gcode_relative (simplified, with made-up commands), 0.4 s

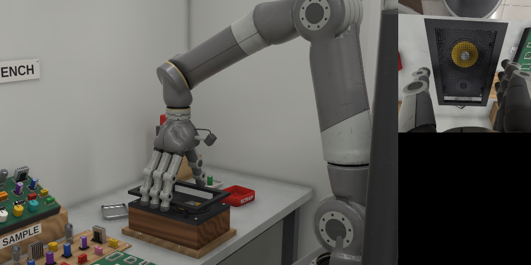R 504 19 920, 0 0 -100, -12 99 0, 152, tips 0 -92 176, 30 90 178, 0 90 178, -30 90 178. Base. Camera -342 869 1341, 66 -72 -23, -74 -68 1

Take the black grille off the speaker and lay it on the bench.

G91 G1 X0.3 Y0.2 Z-8.3
